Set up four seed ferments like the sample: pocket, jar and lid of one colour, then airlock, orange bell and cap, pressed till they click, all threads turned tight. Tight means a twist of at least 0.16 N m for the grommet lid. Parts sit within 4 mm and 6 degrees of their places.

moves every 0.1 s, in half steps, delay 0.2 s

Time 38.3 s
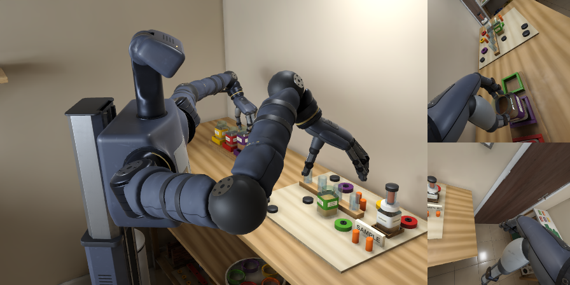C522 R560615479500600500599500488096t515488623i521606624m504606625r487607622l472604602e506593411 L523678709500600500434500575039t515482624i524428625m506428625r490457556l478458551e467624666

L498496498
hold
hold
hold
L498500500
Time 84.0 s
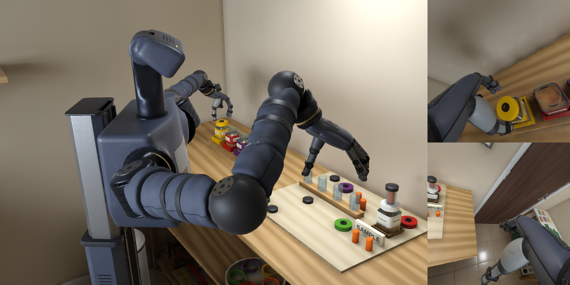C522 R560615479500600500599500488096t515488623i521606624m504606625r487607622l472604602e506593411 L501672749500600501421500439070t516496624i523412625m506412625r490460562l478460556e449627663

L565482402498530500500
L568490398498530500500r500500502l501500501
L570492398498530500500r500500502l501500501
L568492398498528500500
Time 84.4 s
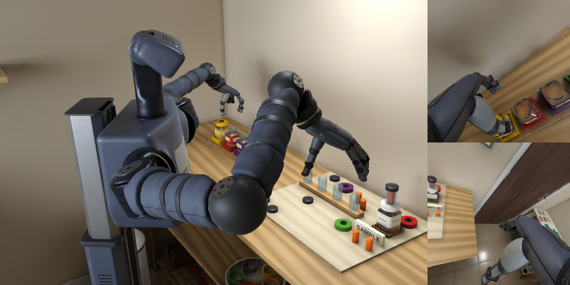C522 R560615479500600500599500488096t515488623i521606624m504606625r487607622l472604602e506593411 L514665729499600501410500457069t515496624i524411625m506412625r490460564l478460558e441628661

L568492398498528500500l500501501
L568492398498530500500
L570490398498530500500e518502506
L570490398498530500500e525502508
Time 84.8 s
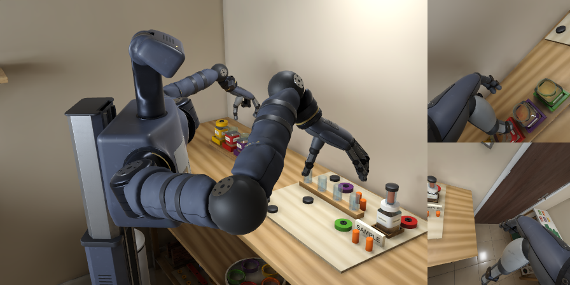C522 R560615479500600500599500488096t515488623i521606624m504606625r487607622l472604602e506593411 L528663707499600501403499477069t515496624i524411625m506412625r490460566l479461559e440627661

L568492400498528500500e531494511
L568492400498528500500e535492511
L568490400498530498500e541490512
L568490400500530498500e549488513
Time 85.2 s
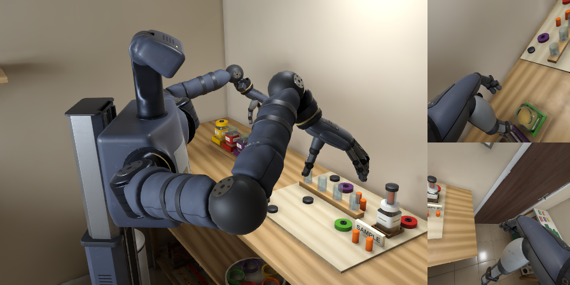C522 R560615479500600500599500488096t515488623i521606624m504606625r487607622l472604602e506594411 L543661685499600501400499499069t515496624i524411625m506412625r490460566l478461559e447626663

L568490398500528500500e557482513
L566494400498528500500e563484510
L561508405498528500500
L556522419500526498500
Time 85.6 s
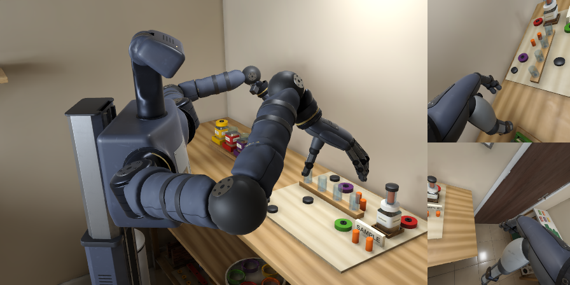C522 R560615479500600500599500488096t515488623i521606624m504606625r487607622l472604602e506593411 L558660663499600501402499521069t515496624i524411625m506411625r490460566l478461559e459623665

L535542445500520500500
L517544473498514500500
L505530492
L500508500500502498500
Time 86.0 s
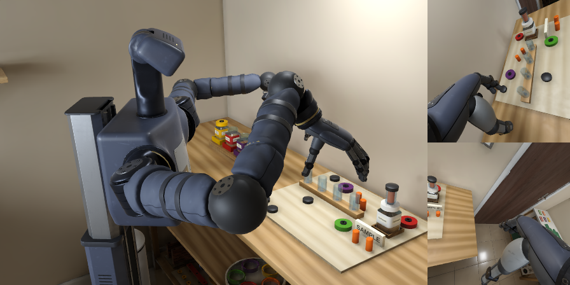C522 R560615479500600500599500489096t515488623i521606624m504606625r487607622l472604602e505593411 L568665648499600501407499538069t515496624i524411625m506411625r490460566l478461559e468620666

hold
hold
L500500500
hold
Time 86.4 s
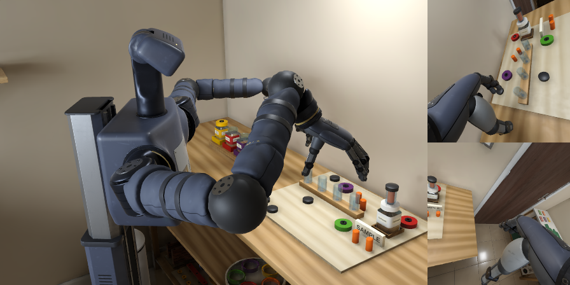C522 R560615479500600500599500489096t515488623i521606624m504606625r487607622l472604602e506593411 L568668647500600500408500540069t515496624i524411625m506411625r490460566l478461559e468620666

B500500496
B500500483
L500500498 B500500465
R499500494 L503498494 B500500448
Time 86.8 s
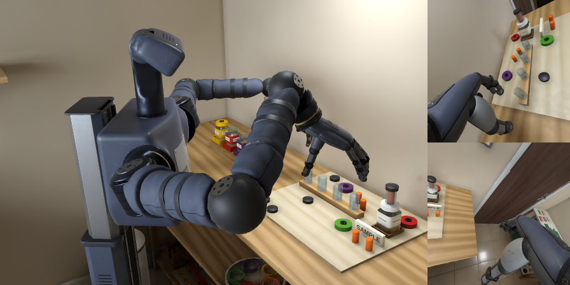C522 R559615477500600500599500487096t515488623i521606624m504606625r487607622l472604602e503593410 L570668645500600500409500541069t515496624i524411625m506411625r490460566l478461559e470620666

B500500438
B500500435
B500500438
L500500502 B500500446
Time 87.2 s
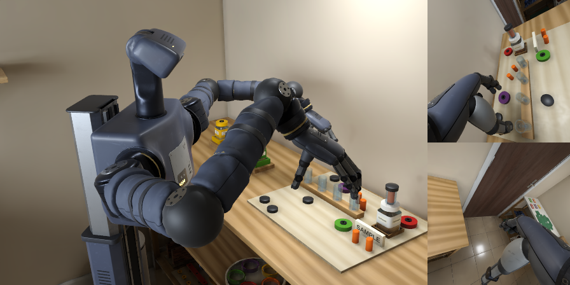C522 R548615457500600500595500470096t515488623i521606624m504606625r487607622l472604602e481593401 L588668621500600500417500556069t515496624i524411625m506411625r490460566l478461559e494620659

R500500502 B500500459
B500500476
R502500502 L498500504
hold
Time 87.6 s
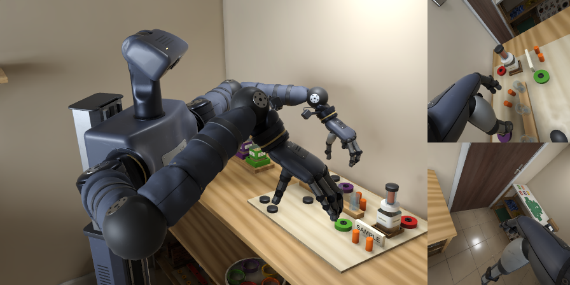C522 R538615444500600500591500458096t515488623i521606624m504606625r487607622l472604602e464593397 L599668602500600501425500566069t515496624i524411625m506411625r490460566l478461559e510620651

hold
R500500502
L500500500
hold
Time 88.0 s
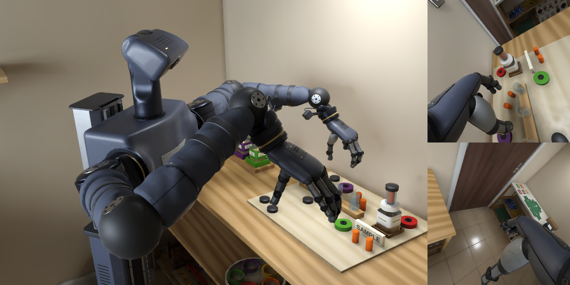C522 R538615445500600500591500458096t515488623i521606624m504606625r487607622l472604602e465593397 L599668602500600500425500566069t515496624i524411625m506411625r490460566l478461559e510620651

hold
hold
L517500486500502500500
L539500469500504500500
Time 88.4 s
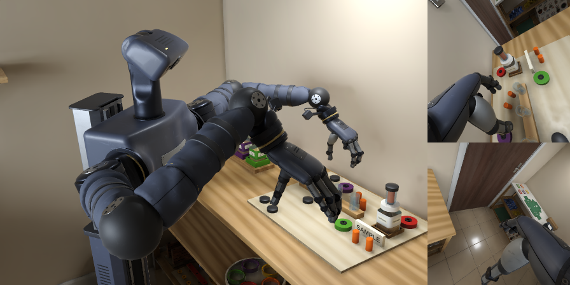C522 R538615445500600500591500458096t515488623i521606624m504606625r487607622l472604602e465593397 L599668603500600500425500566069t515496624i524411625m506411625r490460566l478461559e510620651

L561504451500506500500
L578506439500506500500
L589510432500506500500
L591516430500508500500
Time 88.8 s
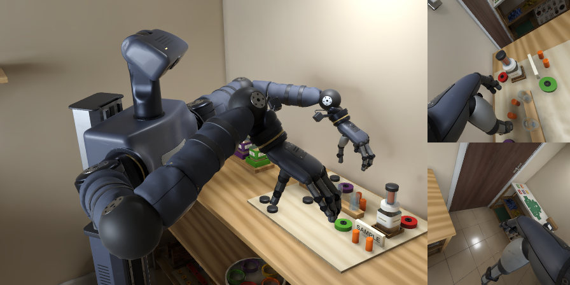C522 R538615445500600500591500458096t515488623i521606624m504606625r487607622l472604602e465593397 L611669593500600500428500569069t515496624i524411625m506411625r490460566l478461559e524615645

L591526428500508498500
L589534430500508498500e590496414
L584550435500508498500e581506409
L576564443500508498500
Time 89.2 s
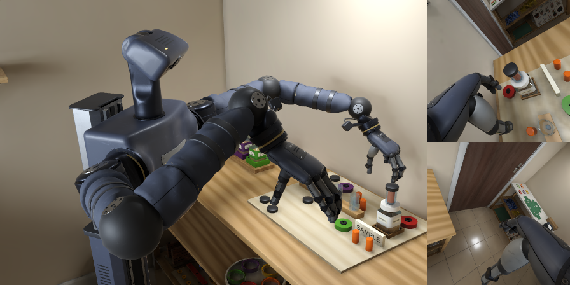C522 R538615445500600500591500458096t515488623i521606624m504606625r487607622l472604602e465593397 L630674578499600500432499573069t515496624i524411625m506411625r490460566l478461559e545613629

L558582455498506498500
L541590470498506498500
L521578486500504498500
L506558497500502498500
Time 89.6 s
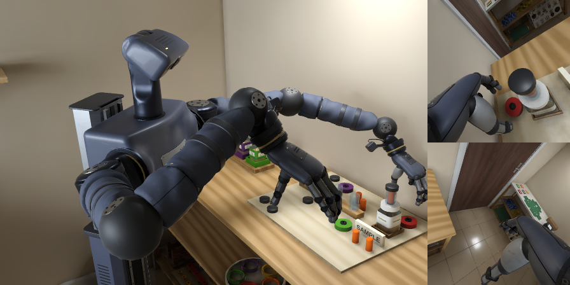C522 R538615445500600500591500458096t515488623i521606624m504606625r487607622l472604602e465593397 L643690567499600500436500577069t515496624i524411625m506411625r490460566l478461559e557622610

L500530502500502498500
L498510502
L500500500
hold
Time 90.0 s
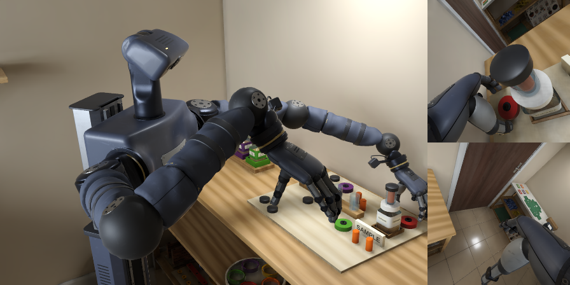C522 R538615445500600500591500458096t515488623i521606624m504606625r487607622l472604602e465593397 L644698567500600500437500578069t515496624i524411625m506411625r490460566l478461559e558627606

L500502500t500496500i500504500m501504500
L500512500t500495500i500505500m501505500
L500524500i500505500m500505500
L500532500t499496500i500505500m500505500
L500532500t499496500i500505500m500505500
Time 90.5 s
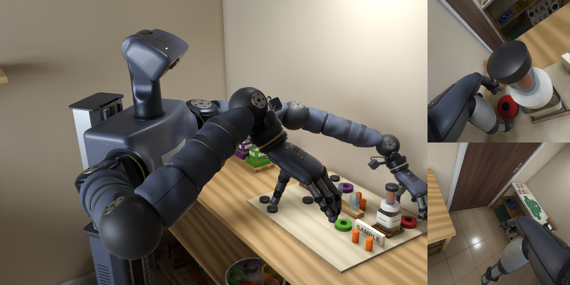C522 R538615445500600500591500458096t515488623i521606624m504606625r487607622l472604602e465593397 L644701567500600500437500578061t516492624i524416625m507416625r490460566l478461559e558629605

L502524498t500496500i500505500m500505500
L500514500t500496500i500505500m500505500
L498506500t500501500i500505500m500505500
Lt500499500i500501500m500500501
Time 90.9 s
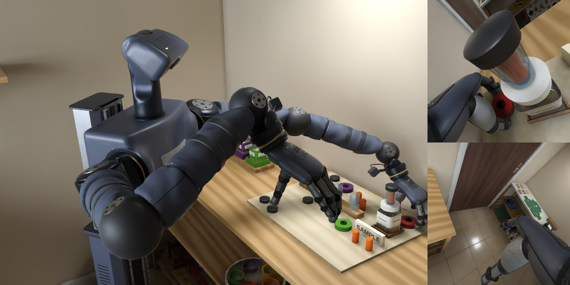C522 R538615445500600500591500458096t515488623i521606624m504606625r487607622l472604602e465593397 L644706567500600500437500578052t515488624i524422626m506422625r490460566l478461559e559632603

L500502500t501488499i499504499m500503499r500500499l500500499
Lt502475497i499508499m500508498r500500497l501500497
Lt502470494i498513498m499513496
Li499514497r500500497l501499497
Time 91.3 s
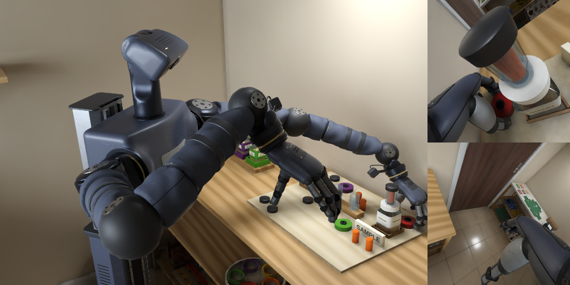C522 R538615445500600500591500458096t515488623i521606624m504606625r487607622l472604602e465593397 L644707567500600500437500578048t515486624i524423625m506423625r490460565l479461558e559632603

L500498500t502471493i498517497m500516496r500500497l501499497
L500478502r500500497e499480510
L500452504r500500497l500500498e498462520
L493424509
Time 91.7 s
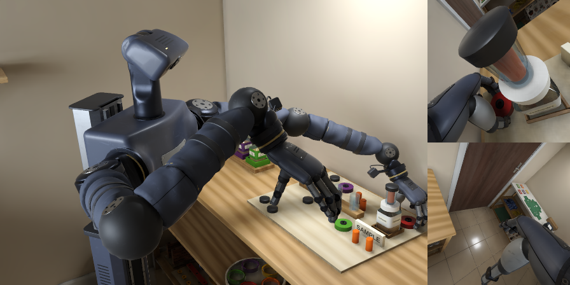C522 R538615445500600500591500458096t515488623i521606624m504606625r487607622l472604602e465593397 L644706567500600500438500578047t515485624i524423625m506423625r490460561l479460555e559632603

L484404517m500515496r500499497l500500498
L469402533500494500500
L453412548500486502500
L442432559500468502500r499499499l500499499
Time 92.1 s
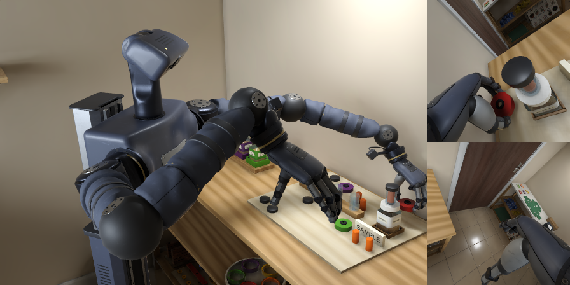C522 R538615445500600500591500458096t515488623i521606624m504606625r487607622l472604602e465593397 L641687571501600500436500577047t515486624i524424625m506423625r491459558l479460552e555619615

L436452562500452502500e426462588
L432464562500444500500
L432468560500442500500r500499499l500499499
L432472562500442502500
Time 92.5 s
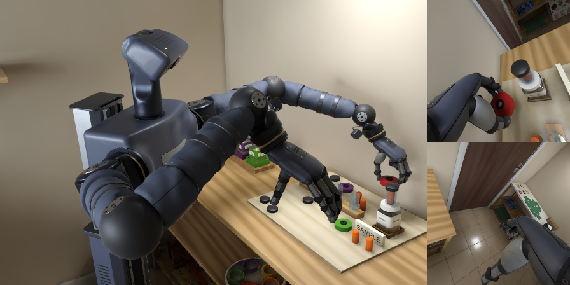C522 R538615445500600500591500458096t515488623i521606624m504606625r487607622l472604602e465593397 L628675584500600500415500553047t515486624i524424625m506423625r490458557l478459551e539611634

L432476564500442502500
L432480566500440502500
L431482568500440502500
L429486568500442502500
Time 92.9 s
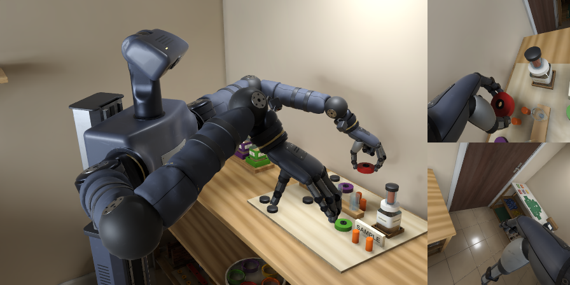C522 R538615445500600500591500458096t515488623i521606624m504606625r487607622l472604602e465593397 L613670598500600500401500512047t515486624i524424625m506423625r490458556l478458551e522616646

L429488568502442502500e438532522
L429492568502442502500
L429494568500442502500
L427496570502442502500
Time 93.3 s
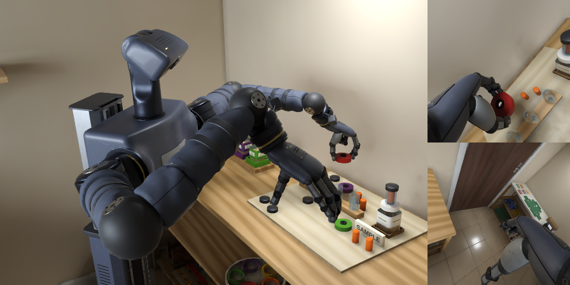C522 R538615445500600500591500458096t515488623i521606624m504606625r487607622l472604602e465593397 L600667611501600499403501475047t515486624i524424625m506423625r490458556l478458551e511621651

L427498570502442502500e449524507
L430498566502444502500
L436498562500448504500
L449500552500458504500
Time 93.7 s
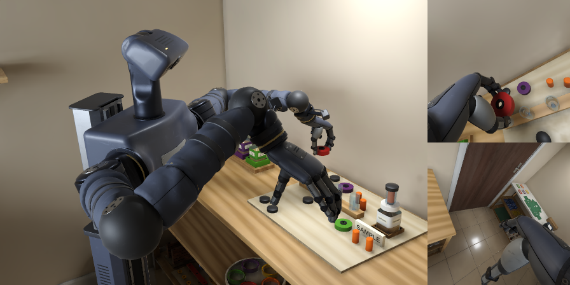C522 R538615445500600500591500458096t515488623i521606624m504606625r487607622l472604602e465593397 L582666627502600500426501433047t515486624i524424625m506423625r490458556l478458551e495628654

L463500535502470502500
L480500518502484502500
hold
hold
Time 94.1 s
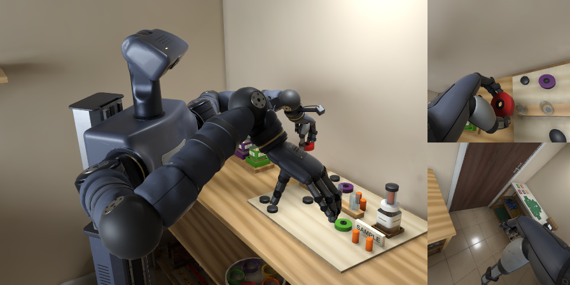C522 R538615445500600500591500458096t515488623i521606624m504606625r487607622l472604602e465593397 L574666635501600500444500417047t515486624i524424625m506423625r490458556l478458551e490629654

hold
B500500504
B500500516
B500500534
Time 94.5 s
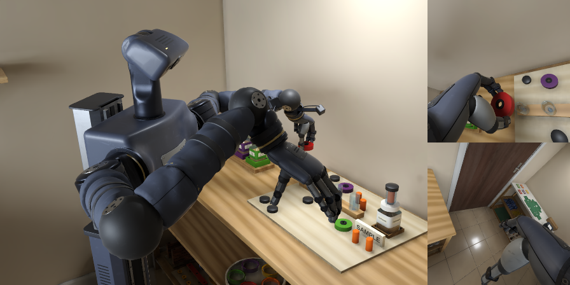C522 R538615445500600500591500458096t515488623i521606624m504606625r487607622l472604602e465593397 L574666635500600500444500417047t515486624i524424625m506423625r490458556l478458551e490629655

R502500504 L498500504 B500500550
B500500561
L498500504500498500500 B500500566
L498500502 B500500566
